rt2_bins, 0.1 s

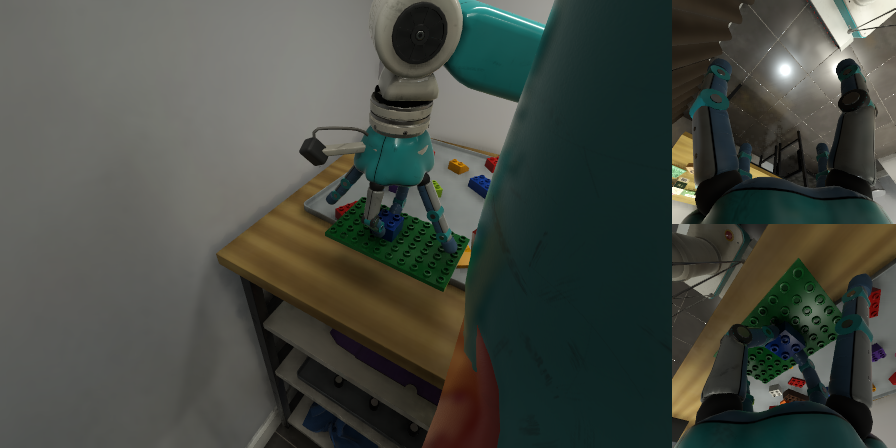R 235 -374 112, 1 -1 -100, -4 -100 1, 25, tips 0 -16 122, 82 0 119, 0 22 122, -82 0 119. L 99 518 185, 0 0 -100, 0 -100 0, 126, tips 0 73 123, 73 0 123, 0 -73 123, -73 0 123. Base. Head -58 40. Camera 120 -72 373, 41 -65 -64, -85 -53 0

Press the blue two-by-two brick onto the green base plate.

0 128 128 128 128 128 128 235 128 128 128 128 128 128 128 128 128 128 128 128 128 128 128 128 128 128 0 128 128 128 128 128 128 128 128 128 128 128 128 128 128 128 128 128
